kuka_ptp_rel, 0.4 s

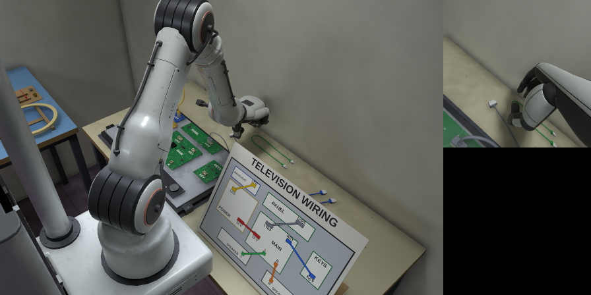R joints -27 41 113 21 -31 8, 658 310 63, 22 15 -96, 94 24 25, 19, tips 24 38 154, 24 95 156, 9 62 105, -14 57 93, -31 56 84. Torso joints 585. Base. Camera -111 -494 967, 47 58 -67, 78 -63 0

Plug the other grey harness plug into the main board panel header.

PTP_REL {A1 -2.85, A2 2.94, A3 -0.54, A4 11.60, A5 -0.62, A6 19.18}
GRIP(18.6)
